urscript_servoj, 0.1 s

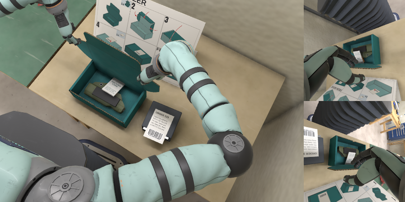R joints 66 66 -78 101 127 -69 -76, 431 -213 241, 34 -3 -94, -58 78 -24, 32, tips 13 17 104, 17 62 105, 4 62 105. L joints 50 32 -40 85 117 -112 -61, 467 105 241, 34 -4 -94, 74 63 24, 32, tips 12 -17 105, 18 -61 106, 4 -62 105. Torso joints 408. Camera 105 -354 1050, 30 13 -95, 42 -91 1
servoj([1.1450, 1.1512, -1.3559, 1.7594, 2.2178, -1.1963, -1.3203]) # right
rq_move(154) # right
set_thumb([0.013, 0.017, 0.104]) # right
set_index([0.017, 0.062, 0.105]) # right
set_middle([0.004, 0.062, 0.105]) # right
servoj([0.8762, 0.5637, -0.7028, 1.4788, 2.0416, -1.9557, -1.0644]) # left
rq_move(154) # left
set_thumb([0.012, -0.017, 0.105]) # left
set_index([0.018, -0.061, 0.106]) # left
set_middle([0.004, -0.062, 0.105]) # left
set_torso([0.408])

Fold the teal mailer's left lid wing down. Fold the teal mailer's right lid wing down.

servoj([1.1163, 1.1292, -1.3590, 1.7396, 2.1887, -1.1742, -1.3378]) # right
rq_move(157) # right
set_thumb([0.013, 0.018, 0.105]) # right
set_index([0.017, 0.061, 0.105]) # right
set_middle([0.004, 0.061, 0.105]) # right
servoj([0.8516, 0.5487, -0.7013, 1.4601, 2.0060, -1.9385, -1.0983]) # left
rq_move(158) # left
set_thumb([0.012, -0.018, 0.105]) # left
set_index([0.018, -0.060, 0.106]) # left
